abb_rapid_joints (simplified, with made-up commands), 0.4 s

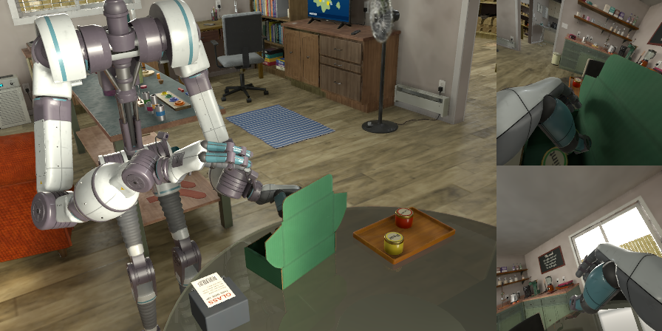R joints 32 16 -25 111 45 -23 32, 701 77 421, 34 90 -28, 77 -10 63, 46, tips 22 25 154, 30 90 155, 6 92 155. L joints 14 12 -18 109 -46 -91 132, 633 309 129, 75 20 -63, 25 -97 -2, 69, tips 22 -13 153, 30 -102 155, 6 -103 154. Torso joints 550. Camera 1587 -345 881, -81 40 -43, 48 88 -8
T_ROB_R: MoveAbsJ [32.1,16.2,-25.5,111.4,45.0,-23.5,32.0], v10, fine, tool0;
T_ROB_R: g_MoveTo 46.1;
T_ROB_R: Set_thumb [21.5,24.7,153.5];
T_ROB_R: Set_index [29.7,90.4,154.9];
T_ROB_R: Set_middle [6.0,92.1,154.5];
T_ROB_L: MoveAbsJ [14.4,12.0,-17.8,109.4,-45.9,-91.3,132.4], v10, fine, tool0;
T_ROB_L: g_MoveTo 68.7;
T_ROB_L: Set_thumb [21.9,-13.3,153.0];
T_ROB_L: Set_index [30.1,-101.8,154.6];
T_ROB_L: Set_middle [6.0,-102.9,154.2];
Set_torso [550.0];

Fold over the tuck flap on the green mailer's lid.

T_ROB_R: MoveAbsJ [33.8,8.5,-31.2,107.6,30.1,-23.2,23.5], v300, fine, tool0;
T_ROB_R: g_MoveTo 38.5;
T_ROB_R: Set_thumb [21.6,27.8,153.1];
T_ROB_R: Set_index [29.7,87.3,154.7];
T_ROB_R: Set_middle [6.0,89.5,154.4];
T_ROB_L: MoveAbsJ [8.8,21.4,-19.8,115.7,-42.7,-77.2,132.2], v100, fine, tool0;
T_ROB_L: g_MoveTo 68.5;
T_ROB_L: Set_thumb [20.9,-13.4,153.0];
T_ROB_L: Set_index [30.1,-102.4,154.6];
T_ROB_L: Set_middle [6.0,-103.3,154.2];
